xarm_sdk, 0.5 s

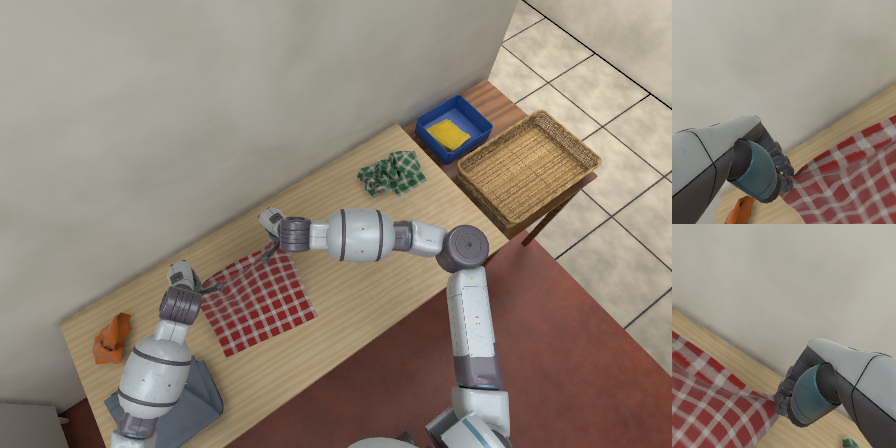R 874 -107 294, 6 0 -100, 100 0 6, 0, tips 20 48 153, 29 58 153, 5 62 154. L 875 181 294, 7 0 -100, -100 0 -7, 0, tips 20 -46 154, 31 -63 155, 7 -62 154. Base. Camera 293 4 1500, 38 -21 -90, -56 -83 -4
right.set_servo_cartesian([873.7, -107.1, 293.5, 176.5, -0.1, 90.1])
right.set_gripper_position(0)
right.move_thumb(20.2, 47.7, 152.9)
right.move_index(29.5, 58.1, 153.3)
right.move_middle(5.4, 61.6, 153.7)
left.set_servo_cartesian([874.7, 181.2, 294.5, -176.2, 0.2, -90.0])
left.set_gripper_position(0)
left.move_thumb(20.1, -46.1, 153.5)
left.move_index(30.6, -62.7, 155.0)
left.move_middle(6.7, -62.0, 154.0)
base.move(0.0, 0.0, 0.0)

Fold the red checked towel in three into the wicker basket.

right.set_servo_cartesian([844.5, -121.6, 370.5, 173.9, 0.0, 90.5])
right.move_thumb(26.3, 83.1, 136.3)
right.move_index(28.2, 36.8, 142.6)
right.move_middle(6.9, 50.2, 147.8)
left.set_servo_cartesian([844.9, 166.7, 370.6, -173.8, 0.6, -89.8])
left.move_thumb(25.5, -84.1, 135.9)
left.move_index(28.0, -36.5, 142.1)
left.move_middle(6.9, -51.5, 147.9)
base.move(0.0, -0.1, 0.0)
